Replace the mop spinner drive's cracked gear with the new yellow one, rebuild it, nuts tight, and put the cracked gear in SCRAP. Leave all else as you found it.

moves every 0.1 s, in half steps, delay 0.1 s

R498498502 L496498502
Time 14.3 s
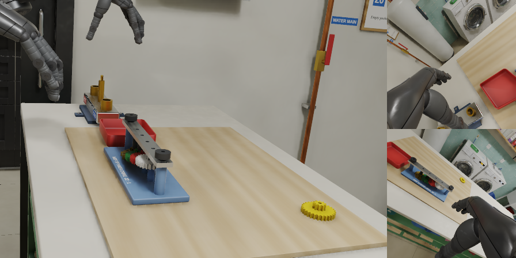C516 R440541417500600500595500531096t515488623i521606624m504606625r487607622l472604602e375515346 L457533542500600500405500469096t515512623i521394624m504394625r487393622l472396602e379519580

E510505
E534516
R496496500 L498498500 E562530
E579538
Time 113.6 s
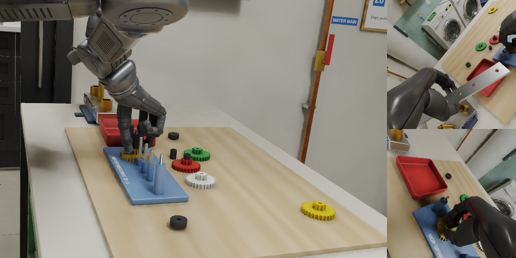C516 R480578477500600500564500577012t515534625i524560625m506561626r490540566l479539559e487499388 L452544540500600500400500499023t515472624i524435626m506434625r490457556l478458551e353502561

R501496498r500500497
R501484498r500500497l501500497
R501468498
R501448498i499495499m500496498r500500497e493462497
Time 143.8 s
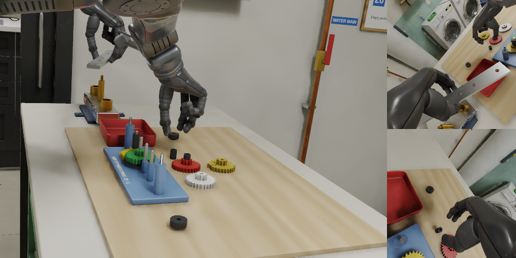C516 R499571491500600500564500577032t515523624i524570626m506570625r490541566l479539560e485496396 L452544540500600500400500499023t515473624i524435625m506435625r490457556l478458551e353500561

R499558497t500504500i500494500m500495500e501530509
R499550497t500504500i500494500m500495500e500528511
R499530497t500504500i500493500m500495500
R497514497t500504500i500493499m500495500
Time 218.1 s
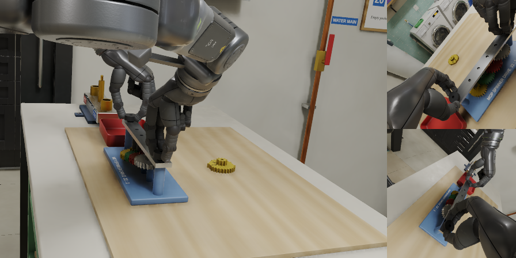C516 R495565437500600499463501593018t515530624i523564625m506563625r490540558l479540553e483501347 L476565490500600500401499511017t516470624i524437626m506437625r490460558l479460553e406485548

R498496499503566499500r500501498l500501499 L497498501498566499500t499481494r500499498l500499499
R498498499500558500500 L499498502497556501500e492502505
R498496499500554500500t501512496i499494498m500494497l500501499 L499498502499552502500e493540519
R496498499500554500500t501511497r499501499l500501499e494476500 L499498502500556500500r499498499l500499499e492572527
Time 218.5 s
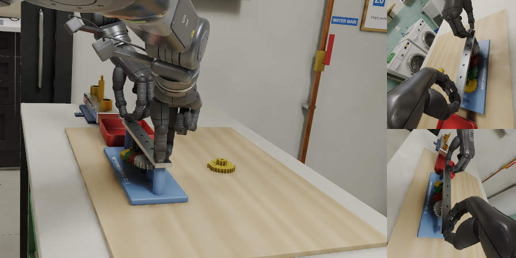C516 R495565437500600500508500600018t515530624i523564625m506563625r490541557l478541552e479493341 L476565490500600500416500554018t515470624i524437625m506437625r490459556l478459552e402483550

R496498500500556500500m500493497e498508493 L499498502500562500500e500582523
R496498500499564502500r499502499e505534491 L499498502500570500500
R498498499500572500500t502514496i499493498m500492497 L499498502499578502500
R500496500500582500500t502516495i499492498m500491497 L499498502499588502500
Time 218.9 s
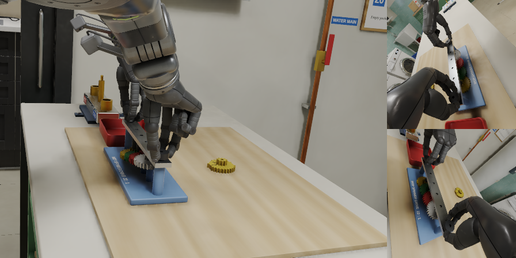C516 R494565437499600500548501588019t515530624i523564625m506563625r490543556l478542551e478493341 L476565491500600501449500586017t515470624i524437626m506437625r490457556l478458551e402497554

R500496500501590498500 L497498501499598502500
R499496502501594498500 L497498501500602500500
R499496502500594500500t502518494i499491497m499490496 L500498500500602500500e573518449
R500496500500586500500 L498498499500592500500
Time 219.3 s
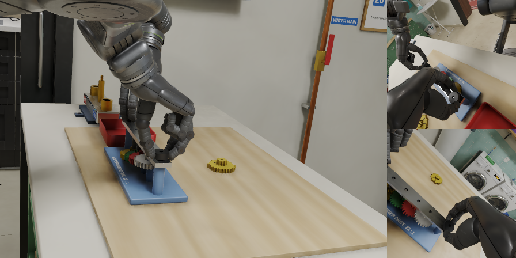C516 R495565438500600500591500542018t515530624i524564625m507563625r490543556l478542551e482496349 L476565491500600500515500599017t515470624i524437626m506437625r490457556l478458551e413506549

R498496499500574500500e516496575 L499498497500580500500
R498496499500550500500 L498498499500552500500
R498496499498522499500t502516495i498492498m500492497 L496496499500522500500
Rt502512497i499495499m500494498
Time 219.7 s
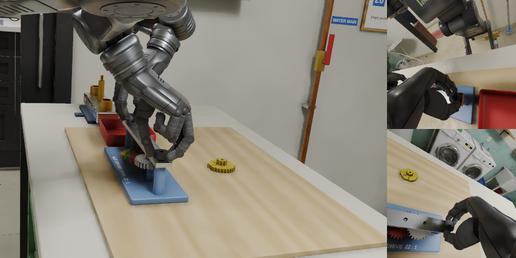C516 R495565438500600500600500499018t515530624i524563625m506563625r490543556l478542551e486495363 L476565491500600499558501581017t517470624i524437626m506438625r490457556l478458551e424508539

Rt502513496i499494498m500493497
Rt502516495i499493497m499492496 Lt497481493
R498498499500508500500t503519494i498491497m499490496 L498498499502508501500
R498496499500528500500m499491496 L498498499500528500500e521494478
